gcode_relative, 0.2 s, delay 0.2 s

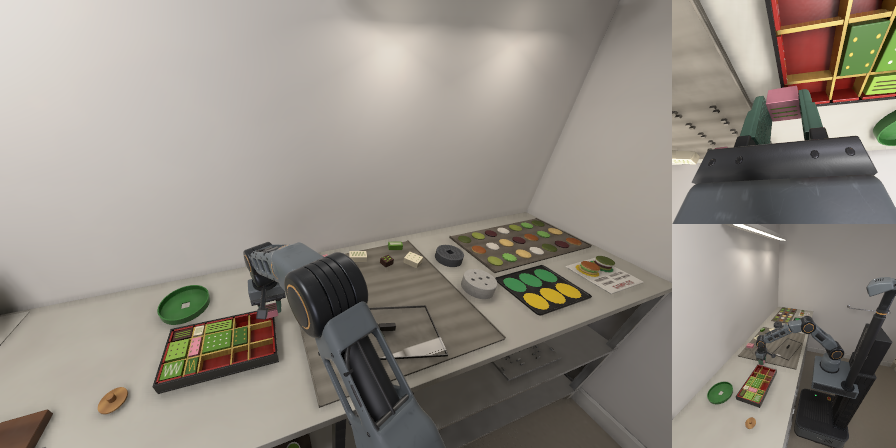R 581 162 89, 1 0 -100, -1 100 0, 36. Base. Head -18 31. Camera 26 138 691, 81 -27 -51, -31 -95 0

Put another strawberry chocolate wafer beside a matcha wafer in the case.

G91 G1 X6.6 Y27.4 Z-5.7 A0.0 B-0.1 C-0.4 S33.8
